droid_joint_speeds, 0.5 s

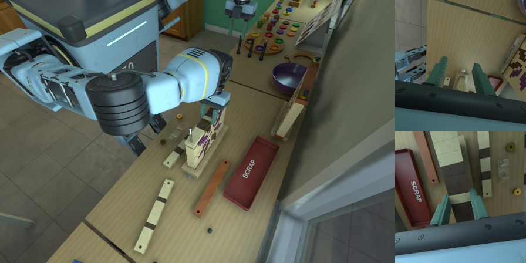R joints 112 4 -105 92 99 -87 -5, 404 7 218, 0 -20 -98, -100 0 0, 35. L joints 132 81 -102 123 104 -102 -46, 330 390 344, 0 -1 -100, 100 0 0, 48. Torso joints 501. Base. Camera 600 -377 733, -31 49 -81, 86 51 -2

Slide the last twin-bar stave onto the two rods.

[-0.03, -0.01, -0.02, -0.01, -0.02, 0.02, 0.00, 0.56, 0.00, 0.00, 0.00, 0.00, 0.00, 0.00, 0.00, 0.56, 0.000, 0.000, 0.000, 0.000]
